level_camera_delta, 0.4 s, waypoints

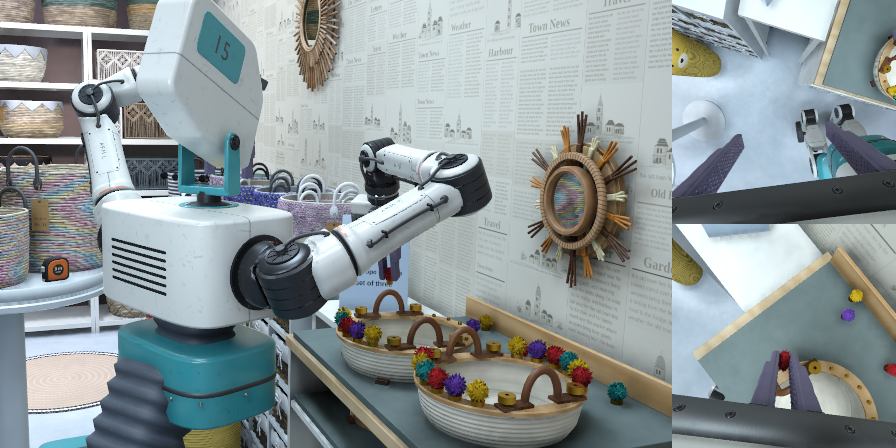R 118 316 1499, 12 96 24, 90 0 -43, 15. L -238 118 1625, 0 100 0, 70 0 -71, 128. Base. Camera 1274, 0 14 99, 100 -2 0

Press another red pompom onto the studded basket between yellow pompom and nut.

R430494420499496501485 L500500500500500500500 B500500500
